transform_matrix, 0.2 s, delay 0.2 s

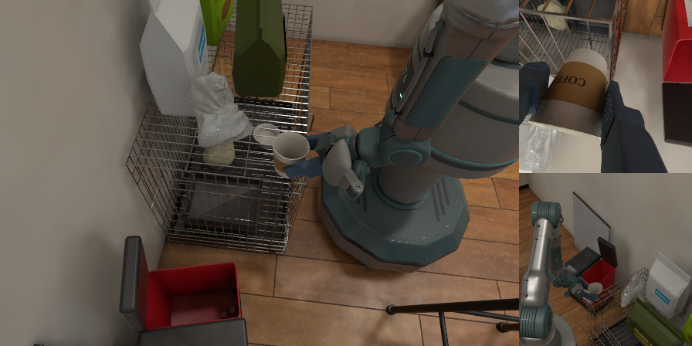R 415 237 588, 66 -14 -74, 22 98 1, 61. Camera 467 626 1190, 2 -53 -85, -99 -11 4
matrix: -0.719 0.218 0.660 0.415 0.168 0.976 -0.139 0.237 -0.674 0.011 -0.739 0.588; gripper: 0.061

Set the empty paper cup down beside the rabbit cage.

matrix: -0.722 0.226 0.654 0.408 0.167 0.974 -0.153 0.229 -0.672 -0.001 -0.741 0.567; gripper: 0.060
